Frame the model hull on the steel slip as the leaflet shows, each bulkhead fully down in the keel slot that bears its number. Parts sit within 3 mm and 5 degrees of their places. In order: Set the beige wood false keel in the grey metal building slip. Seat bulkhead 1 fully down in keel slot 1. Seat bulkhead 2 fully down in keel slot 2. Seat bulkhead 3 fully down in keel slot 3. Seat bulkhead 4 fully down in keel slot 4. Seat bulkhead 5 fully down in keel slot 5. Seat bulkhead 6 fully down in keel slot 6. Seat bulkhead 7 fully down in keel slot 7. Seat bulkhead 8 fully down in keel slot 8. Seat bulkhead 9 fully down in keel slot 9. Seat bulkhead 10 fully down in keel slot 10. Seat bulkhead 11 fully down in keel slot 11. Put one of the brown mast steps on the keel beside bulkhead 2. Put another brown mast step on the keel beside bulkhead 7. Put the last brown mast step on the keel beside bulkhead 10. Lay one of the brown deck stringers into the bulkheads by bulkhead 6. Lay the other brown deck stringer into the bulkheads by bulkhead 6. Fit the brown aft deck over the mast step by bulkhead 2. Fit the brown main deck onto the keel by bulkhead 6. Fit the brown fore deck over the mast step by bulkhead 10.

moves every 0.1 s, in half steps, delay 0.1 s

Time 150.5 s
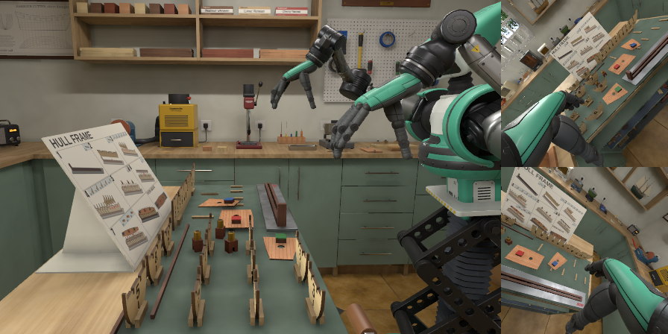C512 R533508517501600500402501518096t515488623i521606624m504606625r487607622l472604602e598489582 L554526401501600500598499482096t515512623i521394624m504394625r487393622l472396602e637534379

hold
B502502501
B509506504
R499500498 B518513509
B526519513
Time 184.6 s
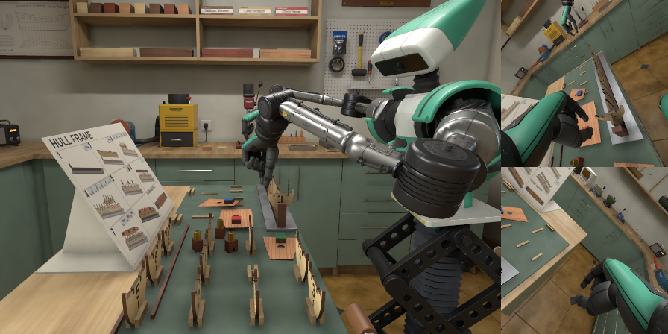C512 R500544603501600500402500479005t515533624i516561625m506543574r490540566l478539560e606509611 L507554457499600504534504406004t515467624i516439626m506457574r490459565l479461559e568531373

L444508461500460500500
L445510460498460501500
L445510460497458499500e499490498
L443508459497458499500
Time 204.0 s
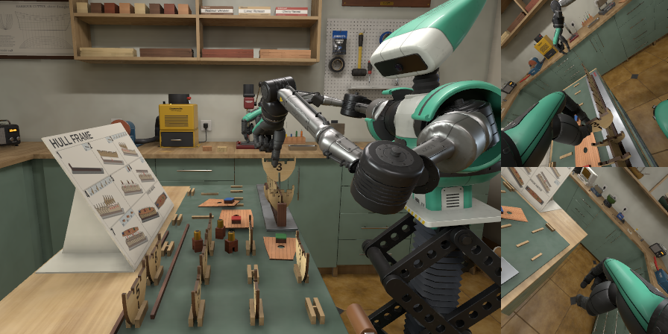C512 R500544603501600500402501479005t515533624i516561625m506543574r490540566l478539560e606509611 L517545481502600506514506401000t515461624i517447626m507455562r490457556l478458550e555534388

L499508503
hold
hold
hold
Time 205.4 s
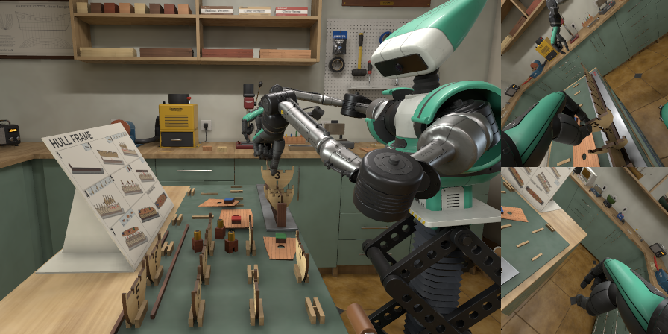C512 R500544603501600500402501479005t515533624i516561625m506543574r490540566l478539560e606509611 L517552483498600509514509401000t515461624i517447626m507455562r490457556l478458550e556538388

L502516499t504489496
L500514500
L500518500
L500524500
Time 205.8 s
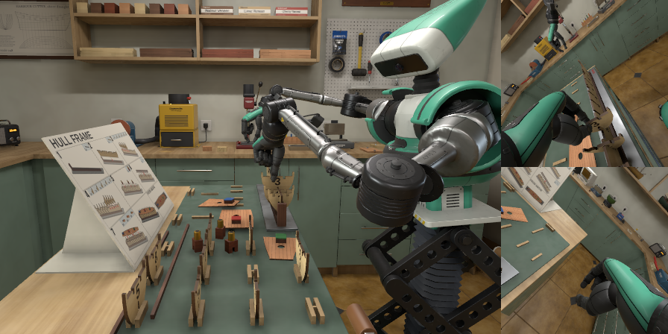C512 R500544603501600500402501479005t515533624i516561625m506543574r490540566l478539560e606509611 L517556483499600509514509401000t516462624i517447626m507455562r490457556l478458550e557539387

L502528499
L502530499
L500522500
L500514500
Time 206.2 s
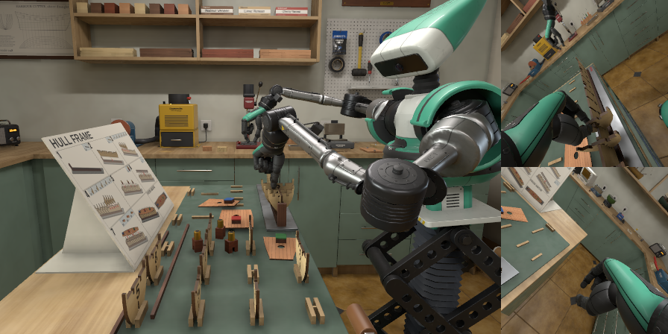C512 R500544603501600500402501479005t515533624i516561625m506543574r490540566l478539560e606509611 L517562483499600509514509401000t516462624i517447626m507455562r490457556l478458550e559542386

hold
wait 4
Lt502494499i501507498
Lt500501500i500501500
Li500499500
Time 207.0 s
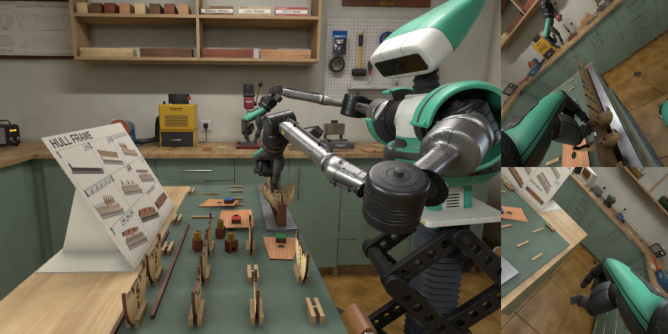C512 R500544603501600500402501479005t515533624i516561625m506543574r490540566l478539560e606509611 L517563483498600509514509401000t516462624i517447626m507455562r490457556l478458550e559542386

Lt500501500i500499500
Lt500502500i500498500
Lt501503500i500497500
Lt500504499i499496499
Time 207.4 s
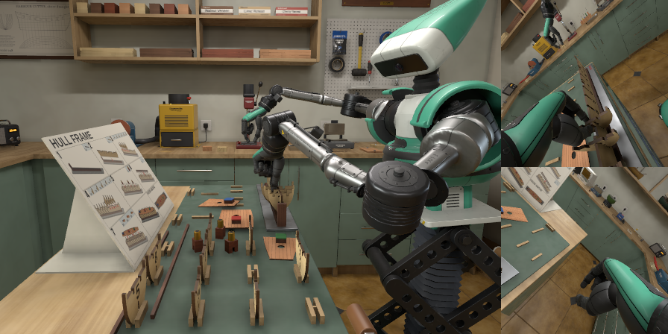C512 R500544603501600500402501479005t515533624i516561625m506543574r490540566l478539560e606509611 L517563483499600509514509401000t516464624i517444626m507455562r490457556l478458550e559542386

Lt500502500i499495499m500501504r500500503l500501503
Lm500500505r500501504
Lm500501504r500503504l501502506
L500494500t499500500m500502505r500502505l500501503
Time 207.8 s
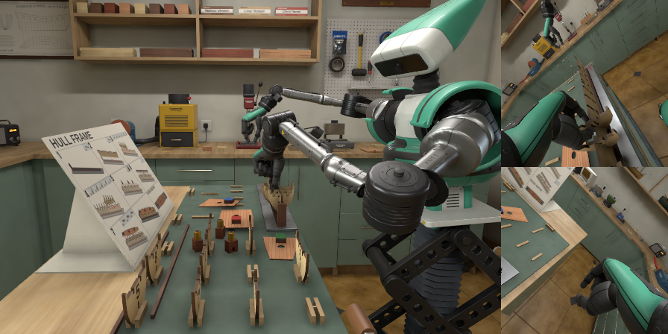C512 R500544603501600500402501479005t515533624i516561625m506543574r490540566l478539560e606509611 L517563483499600509514509401005t516467624i516440625m507455566r490458559l478459553e559542386

L500484500m500502505r500501505l500500502
L498470494500496500500m500500502r500499503l500500502
L494458480500490500500m500500502r500500502
L485454461499482498500m499500502r500500502
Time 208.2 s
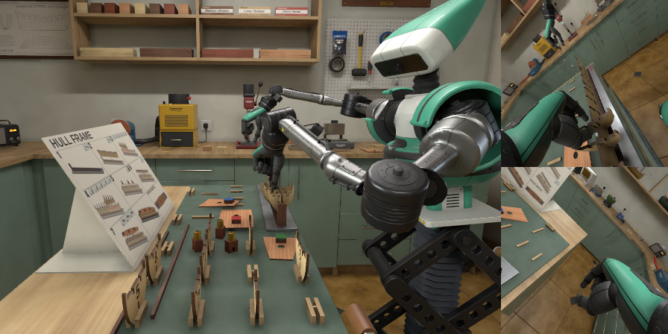C512 R500544603501600500402501479005t515533624i516561625m506543574r490540566l478539560e606509611 L517560483498600509515509402004t515467624i516439625m507457571r490460564l478460557e559541386

L477462443499474498500l501500501
L473478429499466498500m500499502l501500501
L470492421497462499500
L467500418497462499500l500501501e541478454
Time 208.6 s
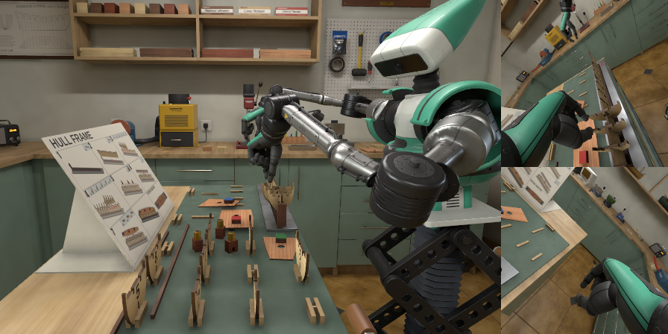C512 R500544603501600500402500479005t515533624i516561625m506543574r490540566l478539560e606509611 L513553473498600508531508405004t515467624i516439625m506457573r490460566l479460558e562537380

L467504418497462499500e542476456
L467506418497462499500l500500501
L469508420497462499500
L466508419499462498500
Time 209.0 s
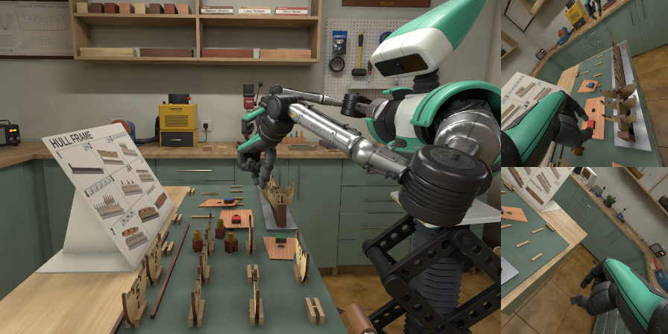C512 R500544603501600500402501479005t515533624i516561625m506543574r490540566l478539560e606509611 L505554454497600505558506419004t515467624i516439625m507456574r490460566l479461560e573532370

L466508419499460498500
L467508418498460497500
L467510418496462498500
L466510419498462497500
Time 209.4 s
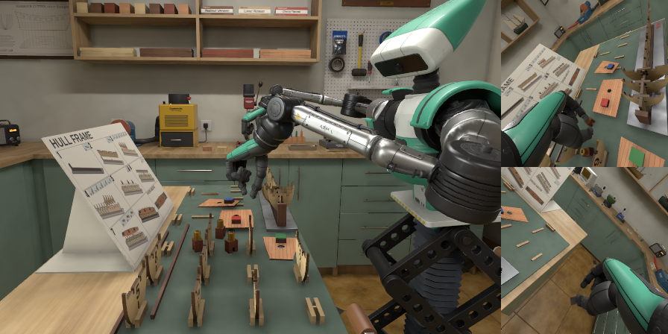C512 R500544603501600500402500479005t515533624i516561625m506543574r490540566l478539560e606509611 L499556440497600504576505435004t515467624i516439625m507456574r490460566l479461560e578530367

L466508419499462498500
L466508419499460498500
L467508418497462499500
L467510418499462498500
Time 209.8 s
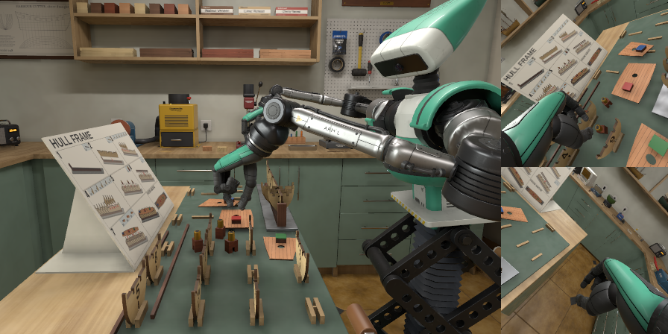C512 R500544603501600500402500479005t515533624i516561625m506543574r490540566l478539560e606509611 L492558424498600502590503457004t515467624i516439625m507456574r490460566l479461560e582528364

L467508418499462498500
L466510419499460498500
L467508421499460498500
L470512428499466498500
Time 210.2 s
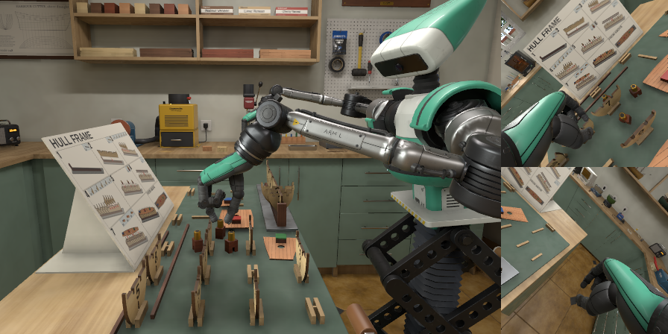C512 R500544603501600500402500479005t515533624i516561625m506543574r490540566l478539560e606509611 L486560408499600501598501482004t515467624i516439625m507456574r490460566l479461560e583528363

L475516439499472498500
L483518458499480498500
L492516479
L497510492498496501500
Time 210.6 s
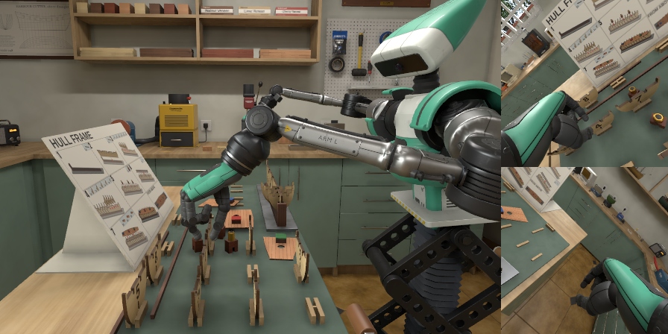C512 R500544603501600500402501479005t515533624i516561625m506543574r490540566l478539560e606509611 L480563395501600501600499504004t515467624i516439625m507456574r490460566l479461560e582529364

hold
hold
hold
hold
hold
